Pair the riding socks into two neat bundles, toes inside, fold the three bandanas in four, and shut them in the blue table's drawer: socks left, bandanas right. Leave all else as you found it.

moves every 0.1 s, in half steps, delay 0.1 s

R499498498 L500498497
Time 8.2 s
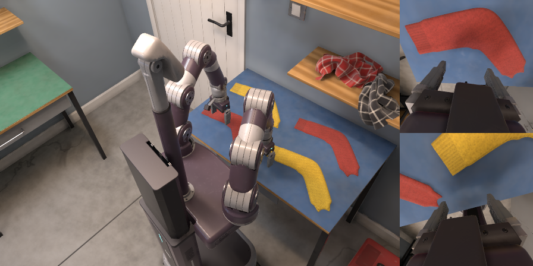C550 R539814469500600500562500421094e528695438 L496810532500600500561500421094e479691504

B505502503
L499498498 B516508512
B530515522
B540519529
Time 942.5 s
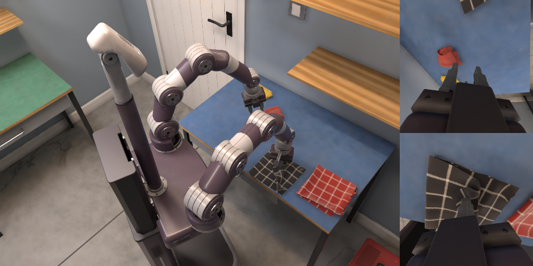C550 R562828465500600500597500477000e531717433 L538785517515598515403517484040e482684485

R529498492500496500500
R529500492500496500500
R529500492501494498500
R529498492501494498500
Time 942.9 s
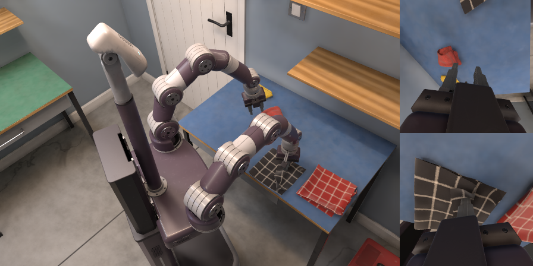C550 R568828464500600500598500481000e534720431 L538785517515598515403517484040e482684485

R529498492
R529498492499498497500
R531496493
R531496493500500496500
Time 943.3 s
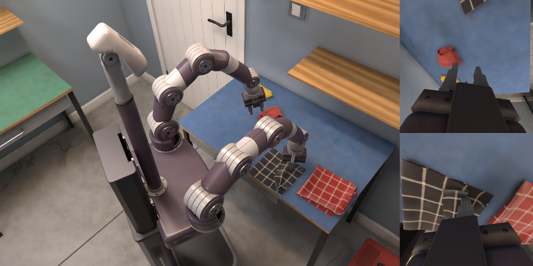C550 R575828463501600500599499483000e537722429 L538785517515598515403517484040e482684485

R529498492
R531498493500500496500
R531498493
R529498492500500496500
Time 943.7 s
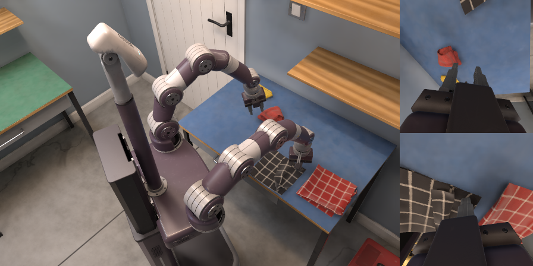C550 R582828462503600500598497483000e539725428 L538785517515598515403517484040e482683485

R529498492498500495500
R531498493
R531496493499500497500
R523490494500500496500
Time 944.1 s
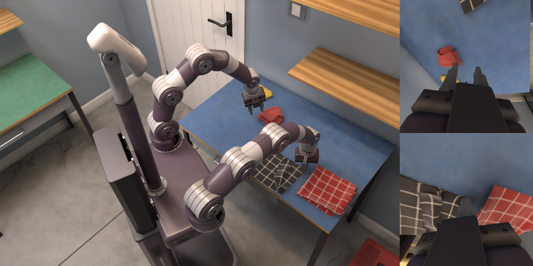C550 R589828461505600499598494483000e542729427 L538785517515598515403517484040e482683485

R518482496
R513476498500500496500
R509470500
R507468499499500497500
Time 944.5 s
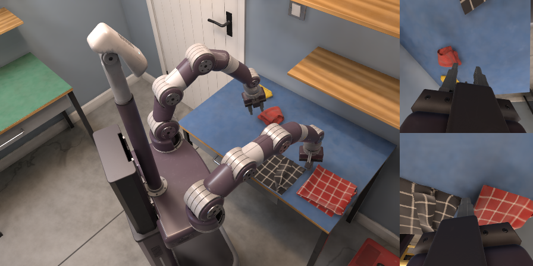C550 R592823460508600499598492483000e542726426 L538785517515598515403517484040e482683485

R507468499
R505472498499500497500
R505474498
R504482497
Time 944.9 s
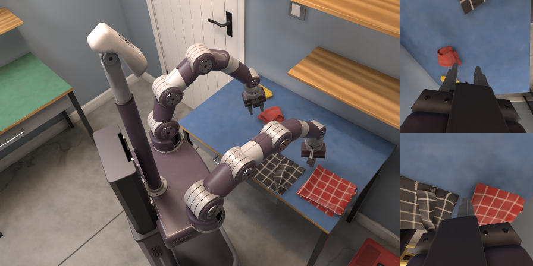C550 R594817460510599498598490483000e541723426 L538785517515598515403517484040e482683485

R503486499
hold
hold
hold
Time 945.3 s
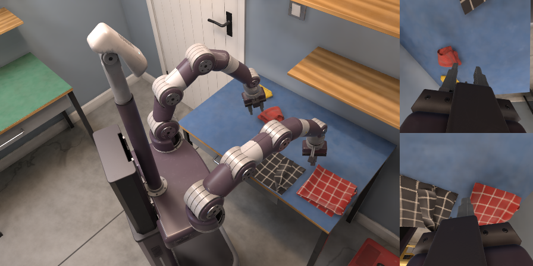C550 R594815460510599498598490483000e541722425 L538785517515598515403517484040e482684485

hold
hold
R498498499
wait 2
R486498506500504500500
R473498513502510501500
R459498517503514504500
R451500520502516505500
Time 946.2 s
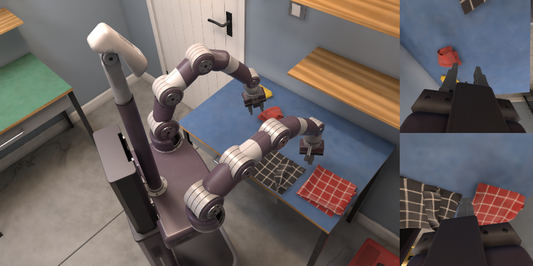C550 R589816463509600499597491477000e539720427 L538785517515598515403517484040e482683485

R449500521502516505500
R450500519502516505500
R451500517502518505500
R450502514503518508500
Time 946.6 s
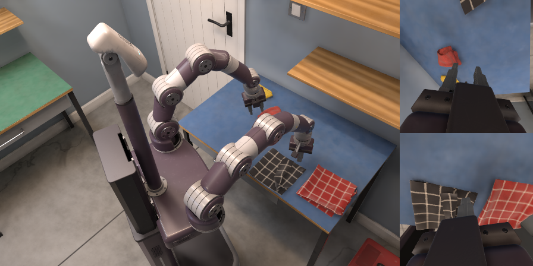C550 R579816467505600499593495464000e535717430 L538785517515598515403517484040e482684485

R452502513503516506500
R452502511502516505500
R452502509502518505500
R453504507503516506500
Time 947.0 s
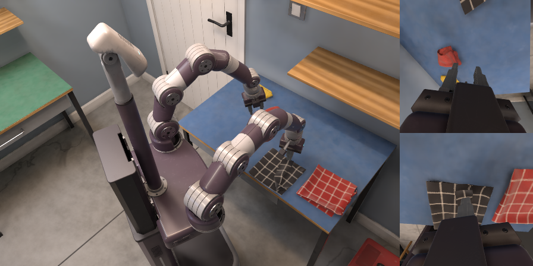C550 R568817470501600500588499452000e531714432 L538785517515598515403517484040e482684485

R451510504502514505500
R447516502501512503500
R451522499501512503500
R456528497501512503500
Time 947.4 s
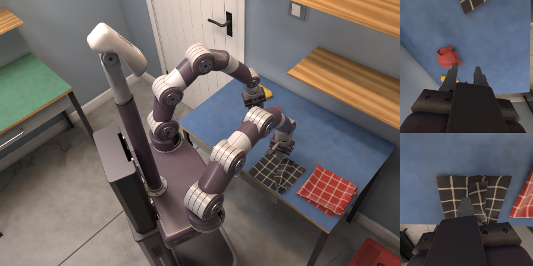C550 R558821471498600501583502444000e527713434 L538785517515598515403517484040e482684485

R472530497502510501500
R488530496502506501500
R497524496
R500518496
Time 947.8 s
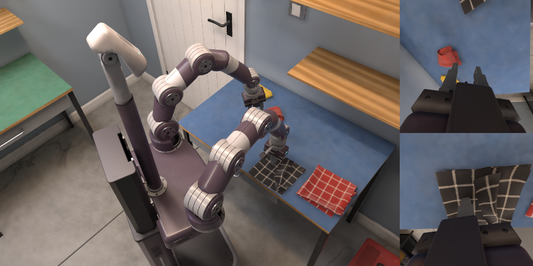C550 R554827471498600502580503440000e527716435 L538785517515598515403517484040e482684485

R499508497
hold
hold
R505498494
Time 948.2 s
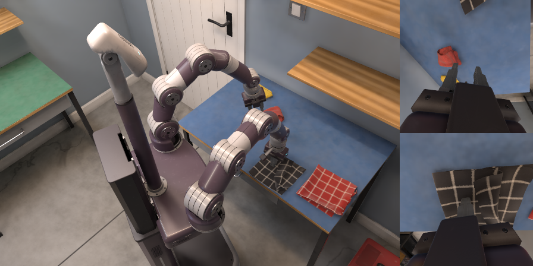C550 R554829471498600502580503440000e527717435 L538785517515598515403517484040e482684485

R510498489
R515500485
R516498481
R519498481
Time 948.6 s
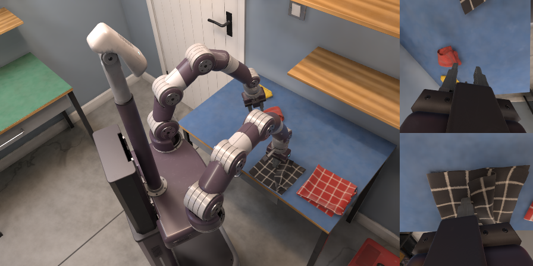C550 R557829468497600502580503440000e529717434 L538785517515598515403517484040e482684485

R519498481
R519498481
R519498481
R519498481
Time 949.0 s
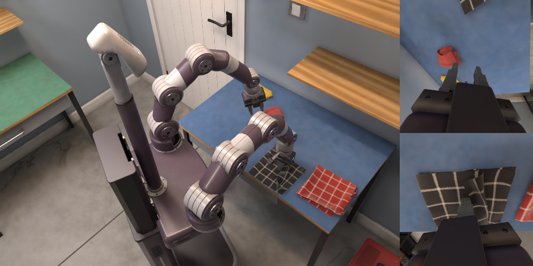C550 R562829464497600502580503440000e532717431 L538785517515598515403517484040e482684485

R517498480
R519498481
R519498481
R519498481
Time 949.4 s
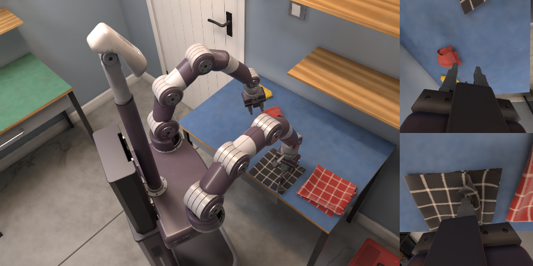C550 R566829460497600502580503440000e534718428 L538785517515598515403517484040e482684485

R517498480
R517498480
R517498480
R519498481
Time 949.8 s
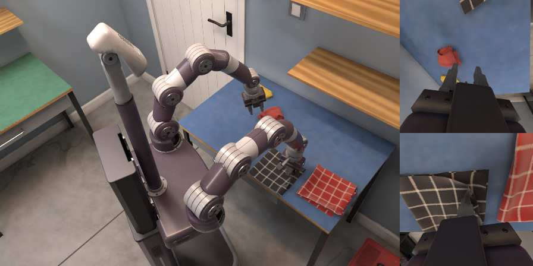C550 R571828456497600502580503440000e537718426 L538785517515598515403517484040e482684485

R519498481
R519498481
R518498482
R516498481
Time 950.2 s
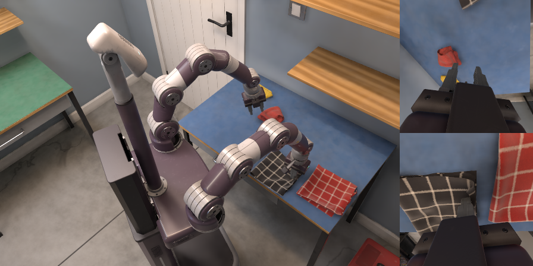C550 R575828452497600502580503440000e539719423 L538785517515598515403517484040e482684485

R514498482
R511498488
R506498492
hold
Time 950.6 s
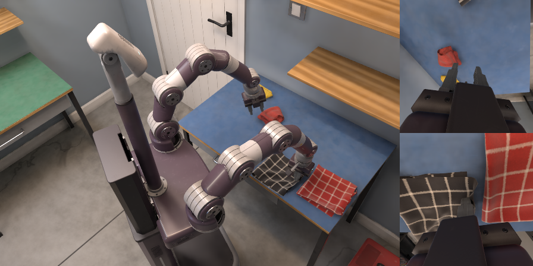C550 R578828450497600502580503440000e541719421 L538785517515598515403517484040e482684485

hold
hold
hold
hold
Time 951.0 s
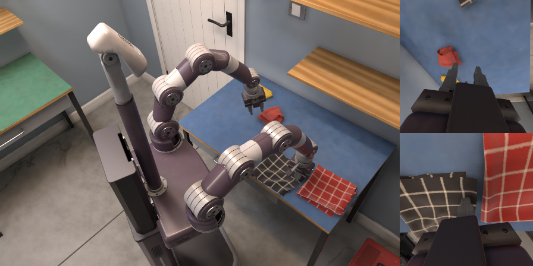C550 R578828449498600502580503440000e541719421 L538785517515598515403517484040e482684485

hold
R497498501
R495498504
R492500507
R491500509
R489498508
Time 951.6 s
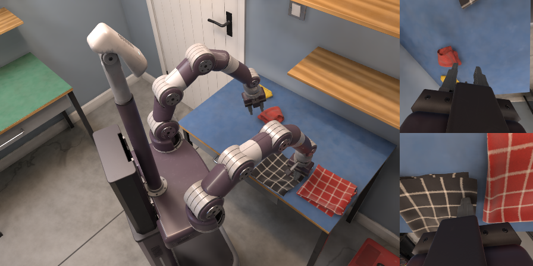C550 R577829451498600502580503440000e540719422 L538785517515598515403517484040e482684485

R489498508
R491498509
R492498507
R493498505
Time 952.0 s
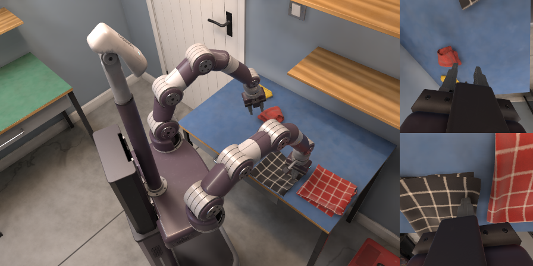C550 R575828453498600502580503440000e539719424 L538785517515598515403517484040e482684485

R494500503
hold
R498496499
R498488499
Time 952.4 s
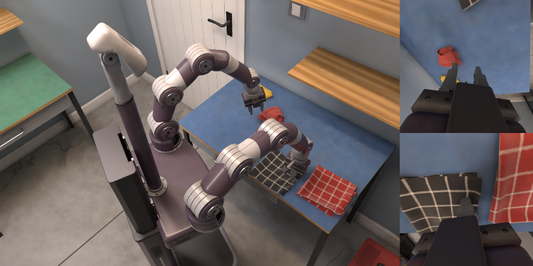C550 R574828454498600502580503440000e539719424 L538785517515598515403517484040e482684485

R498478499
R498464499
R500454496500500500510
R502444483505496496500
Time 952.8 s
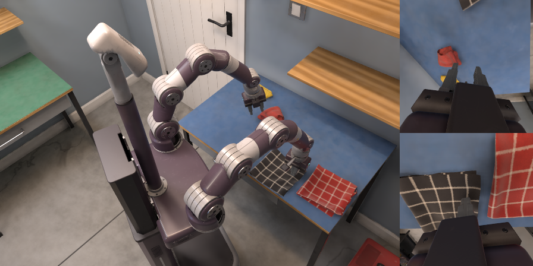C550 R574823454498600502580503440000e538715423 L538785517515598515403517484040e482684485

R502434470506492492511
R508430459507486490500
R515432454508484489510
R524436445509482491500
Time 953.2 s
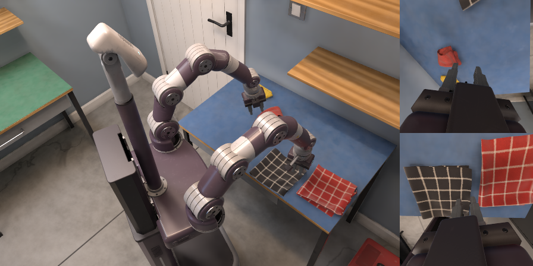C550 R576809447504600508584501446030e534703417 L538785517515598515403517484040e482684485

R528442442510482494500
R522456453509486496500
R511470470505490498500
R503484486503494499500
